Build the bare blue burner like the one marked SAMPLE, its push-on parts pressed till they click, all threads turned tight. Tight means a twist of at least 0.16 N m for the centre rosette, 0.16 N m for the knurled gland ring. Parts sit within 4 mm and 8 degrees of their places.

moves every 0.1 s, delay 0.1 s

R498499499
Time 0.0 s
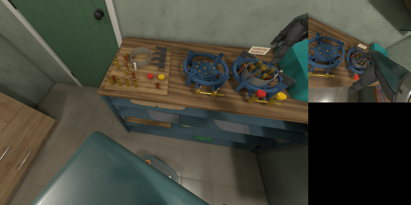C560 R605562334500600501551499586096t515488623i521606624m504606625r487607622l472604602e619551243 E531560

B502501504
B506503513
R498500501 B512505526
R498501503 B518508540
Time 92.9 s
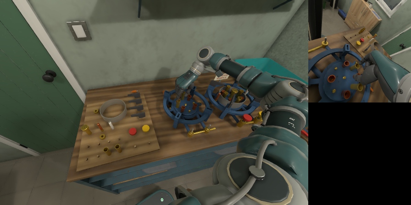C549 R543613361500600499413500451021t515525625i514578628m506543574r490540566l479539560e602563306 E472548

R500499499i501493499
hold
R495496496500499500500t500497500i500502500
R488491490500497500500
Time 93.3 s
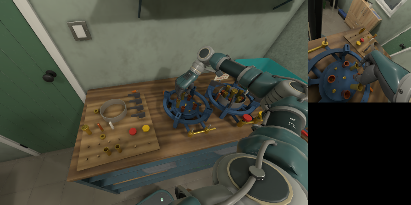C549 R543613361500600500413500452016t515525625i515569626m506543574r490540566l479539560e602563306 E472548

R477489483500494500500
R465490475500490500500
R456494468500487500500
R450497464500486500500e486503514
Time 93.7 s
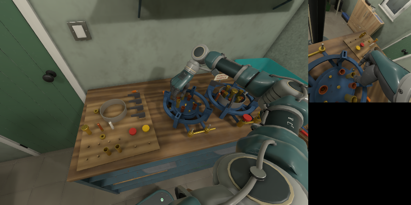C549 R533609354500600500417500444020t514522625i515572626m506543574r490540566l479539560e600564307 E472548

R448498462500485500500e481506517
R448500462500485500500e475511520
R448503462500485500500e471513521
R448503462500485500500e467512522
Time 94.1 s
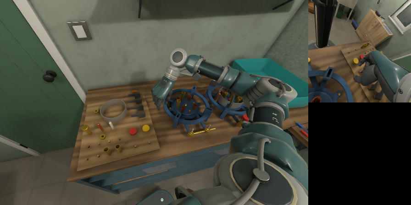C549 R512608339501600500432501427020t514522625i515572626m506543574r490540566l479539560e592567315 E472548

R448504462500485501500e461514522
R448506462500485501500e456515521
R449507462500485500500e451512520
R449508462500485500500
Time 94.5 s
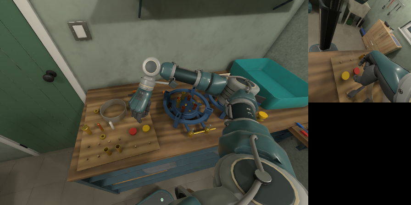C549 R489610322501600501451501413020t514522625i515572626m506543574r490540566l479539560e574573325 E472548

R449510462500485501500
R449512463499485501500
R452514465499486500500e443511504
R457517468500488500500e448509500
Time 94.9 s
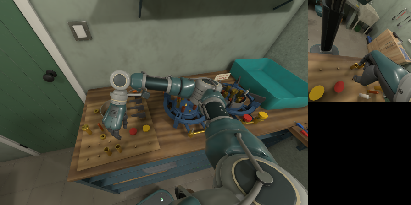C549 R467615306501600500472501404020t514522625i515572626m506543574r490540566l479539560e549579330 E472548

R467519474501491501500
R479519483500494501500
R490514491500497501500
hold
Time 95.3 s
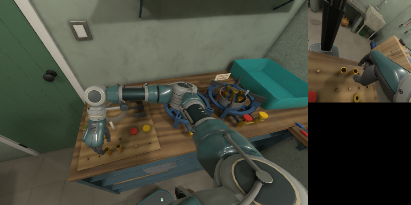C549 R453623296501600500486501401021t514522625i515572626m506543574r490540566l479539560e532583330 E472548

R499501499
R499500499500500500500
hold
hold
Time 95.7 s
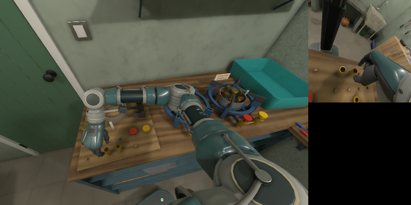C549 R452625295501600501487501401021t514522625i515572626m506543574r490540566l479539560e530584329 E472548

hold
hold
R500512499t501507500i500493500
R499524498
R499527498t500507500i500493500
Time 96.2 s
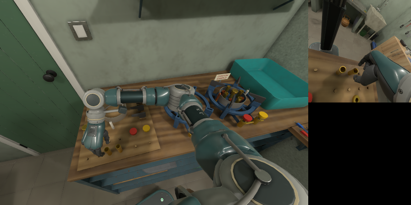C549 R452627295501600501487501401019t515523625i515571626m506543574r490540566l479539560e530585329 E472548

R499522498t500506500i501493500
R500512499t500505500i501493500
Rt500506499i501493499
R500501499t500504498i500495498
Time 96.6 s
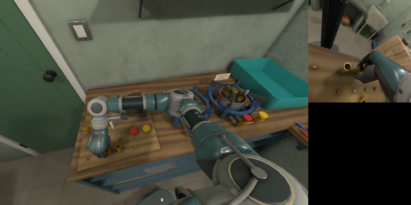C549 R452636295501600500487501401007t515531625i516562626m506543574r490540566l479539560e531589327 E472548

Rt501509497i501491497m500500498r500501498l500500498
Rm500500497r500500497l501500497
Ri501492498m500500497
Rt501511497i502489497m500500497r500500497l501500497
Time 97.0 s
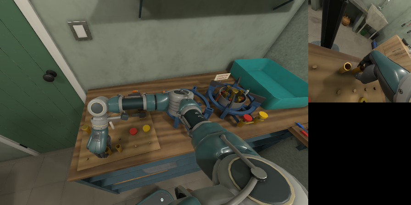C549 R452636295501600501487501401006t515531624i516561626m506544572r490540564l479539557e531589327 E472548

Rt502521493i503479492m500500497r500500497
Rt504532486i506469485m500500497l500500498
Rt504534485i507468484m500500497r500501497l500500498
Rm500500497l500501498
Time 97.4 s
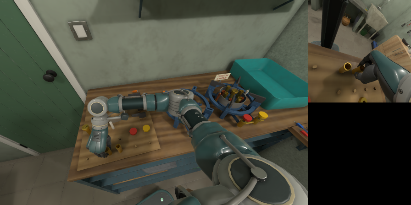C549 R452636295501600501487501401005t515532624i515560626m506544568r490540561l479539555e531589327 E472548

R500497499i507468483m500500497r500501497l500501498
R499494499m500500497l500501498
R499489499r500501498
R500484499
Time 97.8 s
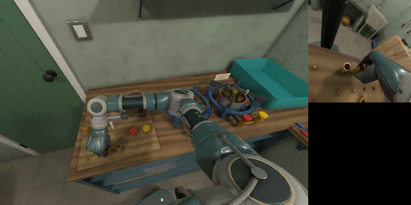C549 R452634295501600500487501401005t515532624i516560625m506544564r490541557l479540552e531589327 E472548

R503476500m500501499r500501499l500501499e502487505
R507468503500502500500e507483507
R517461510500505500500e520481508
R529459517500508500500r499501499l500501500e536479508
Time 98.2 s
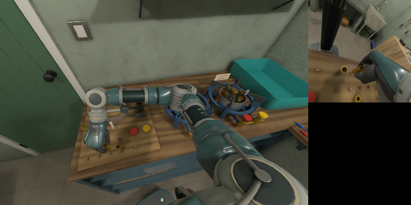C549 R454623297500600501485501401005t515532624i516560625m506545563r490542556l478541551e532584329 E472548

R541463523500511500500
R547470527499513499500
R549477530499514499500
R550483530500514499500
